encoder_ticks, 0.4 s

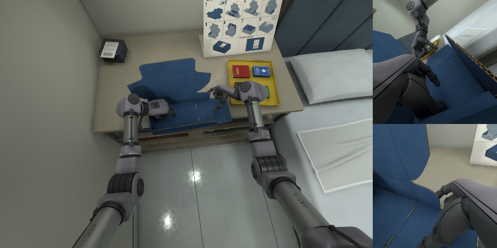R joints 28 10 69 51 -71 -3, 601 -202 842, -19 62 -76, 98 19 -9, 63, tips 15 -8 124, 25 97 126, 5 44 74, -11 40 66, -27 37 60. L joints 30 -7 64 49 -83 -80, 561 28 824, 4 -33 -94, -13 93 -33, 16, tips 15 -25 124, 22 -69 126, 5 -43 74, -11 -40 66, -27 -38 59. Torso joints 489. Base. Head -9 69. Camera 216 -8 1576, 36 -5 -93, -15 -99 0
2365,2162,2827,2630,1235,2010,63,15,-8,124,25,97,126,5,44,74,-11,40,66,-27,37,60,2393,1963,2772,2605,1099,1136,16,15,-25,124,22,-69,126,5,-43,74,-11,-40,66,-27,-38,59,489,0,0,2048,1950,2830

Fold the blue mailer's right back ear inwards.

2256,2087,2988,2563,1237,2058,49,15,4,124,24,92,126,5,44,74,-11,40,66,-26,37,60,2394,1967,2749,2616,1111,1113,35,6,-6,125,23,-69,126,5,-43,74,-12,-40,66,-27,-38,59,488,0,0,2048,1951,2830
